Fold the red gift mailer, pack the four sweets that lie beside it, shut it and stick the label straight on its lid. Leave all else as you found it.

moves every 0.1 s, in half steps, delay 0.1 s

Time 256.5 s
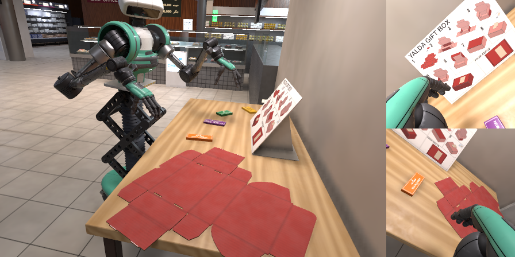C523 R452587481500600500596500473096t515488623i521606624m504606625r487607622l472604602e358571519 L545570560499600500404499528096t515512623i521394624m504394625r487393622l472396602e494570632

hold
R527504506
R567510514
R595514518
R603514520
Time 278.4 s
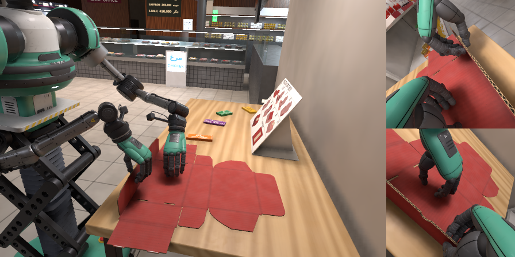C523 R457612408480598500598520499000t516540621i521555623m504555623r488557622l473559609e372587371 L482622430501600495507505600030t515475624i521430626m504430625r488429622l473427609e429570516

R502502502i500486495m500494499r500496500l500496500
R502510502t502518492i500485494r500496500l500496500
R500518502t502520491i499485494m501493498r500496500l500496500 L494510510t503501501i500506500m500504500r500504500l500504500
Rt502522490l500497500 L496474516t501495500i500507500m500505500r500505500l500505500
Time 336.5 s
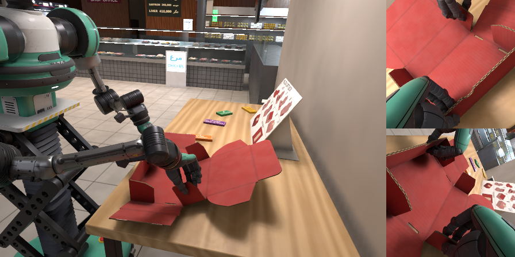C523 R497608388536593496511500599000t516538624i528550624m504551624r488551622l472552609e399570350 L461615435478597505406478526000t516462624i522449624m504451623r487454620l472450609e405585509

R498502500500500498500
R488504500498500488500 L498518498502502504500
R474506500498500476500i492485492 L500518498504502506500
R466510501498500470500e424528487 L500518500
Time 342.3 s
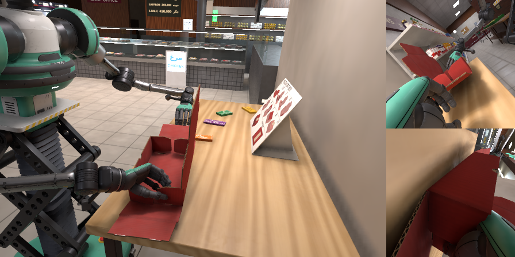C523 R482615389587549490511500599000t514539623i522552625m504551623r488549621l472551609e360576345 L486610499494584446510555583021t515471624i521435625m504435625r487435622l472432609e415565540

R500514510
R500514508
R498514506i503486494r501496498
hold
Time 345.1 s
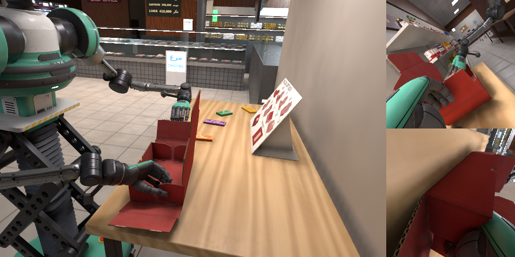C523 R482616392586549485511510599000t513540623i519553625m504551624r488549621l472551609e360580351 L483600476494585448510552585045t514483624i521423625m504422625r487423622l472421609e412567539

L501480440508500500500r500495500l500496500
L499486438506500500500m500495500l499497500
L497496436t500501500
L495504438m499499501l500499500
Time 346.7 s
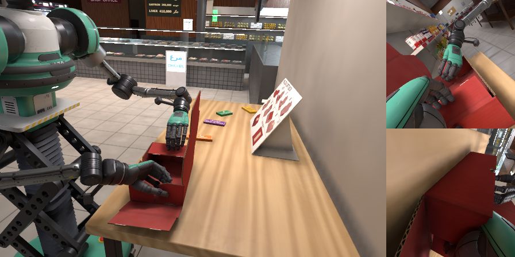C523 R482616392586549485512511599000t513540623i519553625m504551624r488549621l472551609e360580351 L483606446496595468511532594043t515480624i521423625m504420625r487421622l473419609e420571527

L500510490532500496500t501483497i500509499m500506500r500506500l500506500
L500516490534500495500t501483496i500509498m500505499r500506500l500506500
L500524492534500497500t501482496i499509499m500505500r500505500
L500536494t501481495i499509498m500504499r500504500l500504500
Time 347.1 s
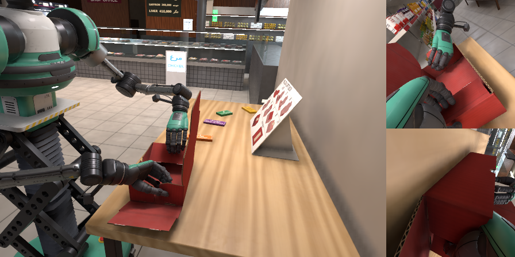C523 R482616392586549485512511599000t513540623i519553625m504551624r488549621l472551609e360580351 L483609447500600492512508599030t516474623i521430624m504428624r487428622l473426609e425568527

L500544498504500498500t502480495i500508499m500504500r500503500
L500538504498500490500t502481495i500509499m500504500r500504500l500504500
L502526508500500482500t502481495i500508499m500504500
L504520508502500478500t502481494i500510497m500505499r500504500l500504500
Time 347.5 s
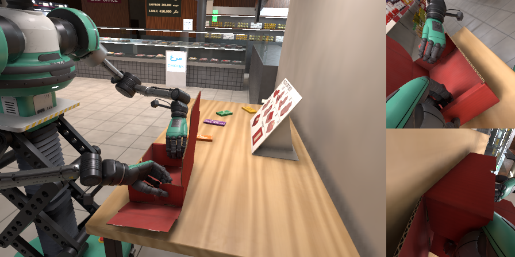C523 R482616392586549485512511599000t513540623i519553625m504551624r488549621l472551609e360580351 L483615448505600497512503599018t516467622i521435624m504433624r487433622l473431609e425569526

L506522512502500478500t502481493i499514496m500506499r500504500l500503500
L506518510502500486500t501480492i499516495m500507498r501505498l500503500
R500514502 L508514510t502478491i499515496r501506498
L508512510t502478491
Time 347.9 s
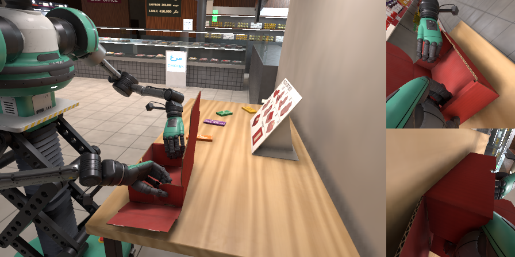C523 R482616391586549485512511599000t513540623i519553625m504551624r488549621l472551609e361580351 L483615448517598496512501599017t516465622i521434624m504433624r488434622l473434609e421569530

hold
hold
Lt502478491i499516496r500504499
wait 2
L506506502
L502502500500500498500t502481492i500515496
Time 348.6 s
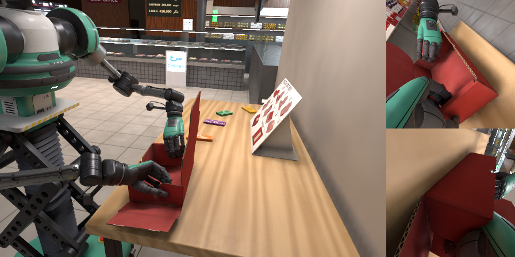C523 R482616392586549485512511599000t513540623i519553625m504551624r488549621l472551609e360580351 L483615448517598496513501599016t516464622i521433625m504433624r487434622l473435609e421569530

L502502500t501484494i500513497m501505499
Lt501487495i500511497m501503499r500503499
L506506500t500489496i500509497
L508510500t500491497i500508498m500502499r500502500
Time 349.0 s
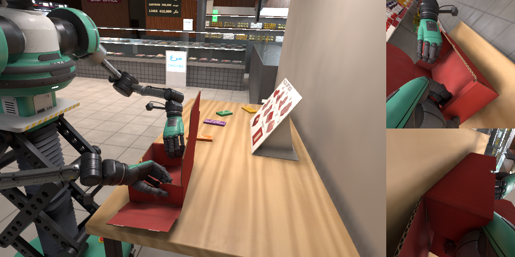C523 R482616392586549485512510599000t513540623i519553625m504551624r488549621l472551609e360580351 L483615448518598496513502599016t516465622i521434625m504434625r487435622l473435609e421569530

L510514500502500500500t500492498i499507499r500501500
L512516502504500500500t500488496i499508498
L512516502t501478491i499514496m500504499r500503499
Lt502475489i499516495m500505499
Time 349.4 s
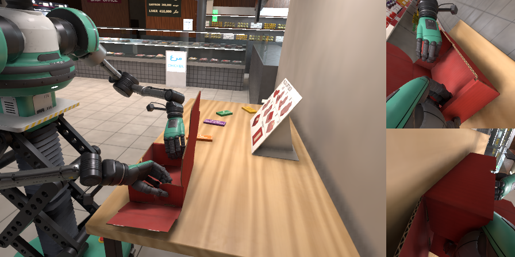C523 R482616392586549485512511599000t513540623i519553625m504551624r488549621l472551609e360580351 L484616448518598497513501599017t517466623i521434625m504434624r487435622l473435609e421569529

Lt502474489i499516495m500506499l500501500
hold
Li500517495
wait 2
L506508506492498498500
L506506508482498496500
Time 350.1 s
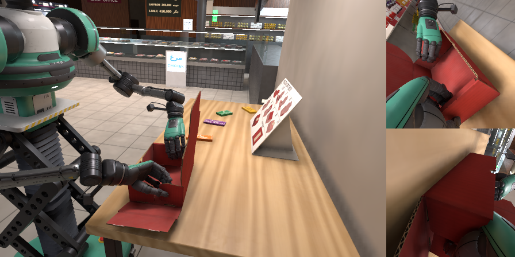C523 R482616392586549485512511599000t513540623i519553625m504551624r488549621l472551609e361580351 L484616448518598496513502599016t517466623i522434625m504434624r487436622l473436609e421569529

L506502508476498494500
L506500506478498494500
L506498504486498496500
Lt501477490i498518494m500508497r501505499
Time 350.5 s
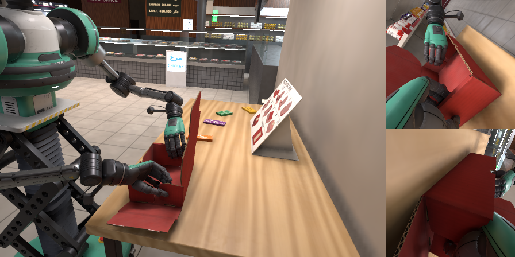C523 R482616392586549485512511599000t513540623i519553625m504551624r488549621l472551609e360580351 L485616448521596481513516598015t517464622i522434625m504433625r487434622l473436609e416570532

Ll500502500
hold
hold
hold
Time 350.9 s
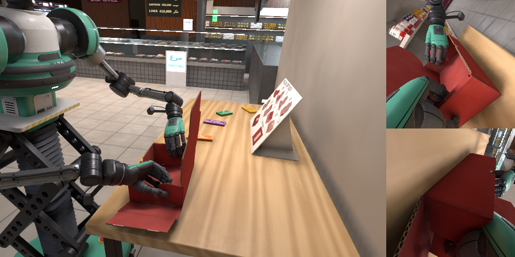C523 R482616392586549485512511599000t513540623i519553625m504551624r488549621l472551609e360580351 L485615448522596481513517598014t517464622i521435625m504434625r487435622l472436610e416570532

L502498502484500502500
L502496506474500502500
L504496504480498502500
hold
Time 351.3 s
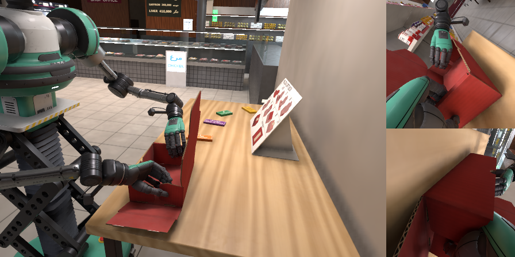C523 R482616392586549485512510599000t513540623i519553625m504551624r488549621l472551609e360580351 L485615449521593470513527595012t516463622i521436625m504435625r487435622l472434610e414571533

Rt504527487i501483491r500499500 L504498500i499514495r500506498l501504499
hold
hold
Rr501498499
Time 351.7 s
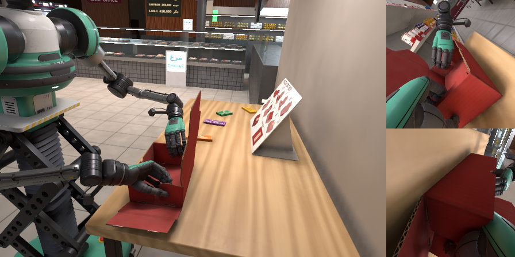C523 R482616392586549485512510599000t514541623i519554625m504551624r487549621l472551609e360580351 L485615449520593469513528595011t516463622i521438625m504436625r487435622l473434610e413572533

hold
Lt501481492i499512496m500504498l501504499
L502498496508500502500t501485494i499509496m500503498r501504499
L500498494518502502500t500488496i500508497m500502499
L500498490524502504500t500489497i500507498m500501500l501503499
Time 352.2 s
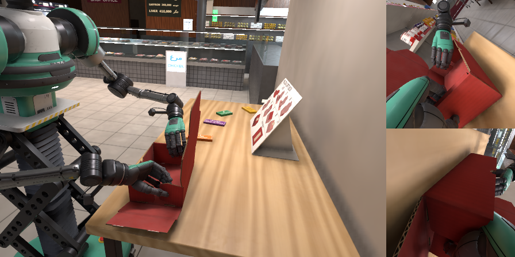C523 R482616392586549485512511599000t514541623i519554625m504551624r488549621l472551609e360580351 L485615449520594472513526596011t516463622i521438625m504436624r487436622l473435609e414571533

L498500490526500506500r500502499l501501500
L498498488528500504500t500486496i499508498m500503500r500501500
L498498488526502504500t500488496i500506498l499499500
L498500488518502508500t500495499i500502500m500501500l499500500
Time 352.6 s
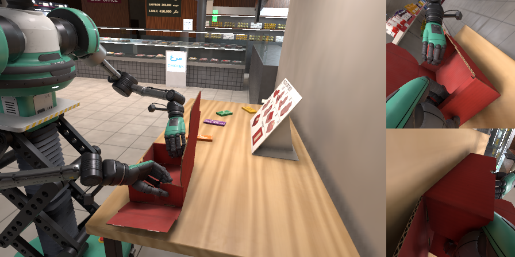C523 R482616392586549485512511599000t514541623i519554625m504551624r488549621l472551609e360580351 L484615448517598490514508599012t516465623i521438624m504437624r488438622l474437609e420569531

L500504488508502512500t500500499i500499500m500498500r500499500l500500499
L500514490502502512500t500500499i500498500m500497500r500498500l501499500
L500522494502500510500m500498500
L500528496502500508500l500499500
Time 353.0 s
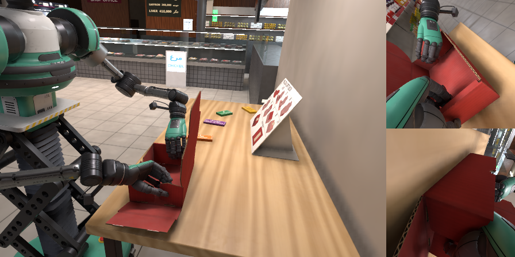C523 R482616392586549485512511599000t514541623i519554625m504551624r488549621l472551609e360580351 L484616447511599498515500599017t516470624i521438624m504436624r488437622l474437608e424568527

L500528498500500508500t500501501i500497501m500500501r500503500l499500500
L500518500m500503501l499501501
L500508504m500501501r500501500l499503501
L502502508t501488497i500505499m500501499r500502499l499502500
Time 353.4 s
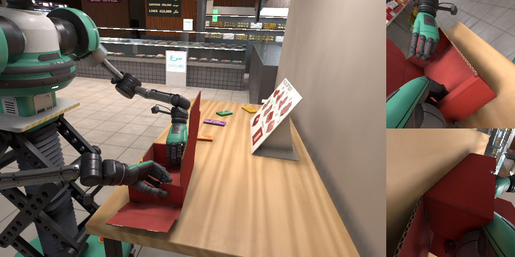C523 R482616392586549485512510599000t514541623i519554625m504552624r488549621l472551609e360580351 L484621446506600498515501599022t515472625i521434625m504436625r488437622l473436609e425569524

L502500508t502476492i500512497m500504498r500504499
Lt503469487i500517494m500509496r500506498
Lt503472488r501507498l500499500
Lt503473488i499516494m500510496r501507498l500501500
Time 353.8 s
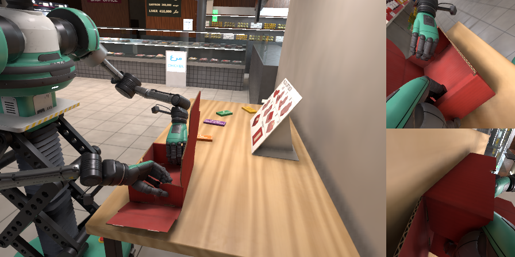C523 R482616392586549485512511599000t514541623i519554625m504552624r488549621l472551609e360580351 L484621448506600498515501599014t516466623i521437625m504436625r487437622l472438609e425569525

Lt503476490
Rt504525488m501493497r500498499 Lt502479491i499512496m501505499r500503499l500502500
Ll500502500
Lt502477490i499513496m501506498l500502500
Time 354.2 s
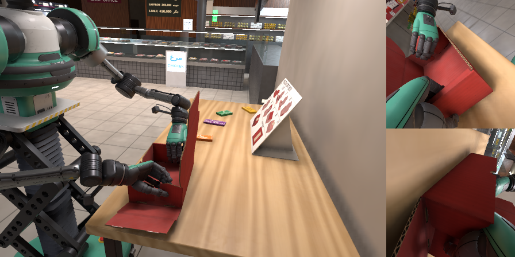C523 R482616392586548485512510599000t514541622i519554625m504551624r488549621l472551609e360580351 L484621448506600499515500599004t516460622i521442624m504441624r488441621l472439609e425569525

L502498496500500496500t502479491m500506498l500502500
L498500498498500478500t502483493i500510496m500505498
L494500500493498458500t501486495i500508497m500504498
L492500502491498446500t501488496i500507498r500502499
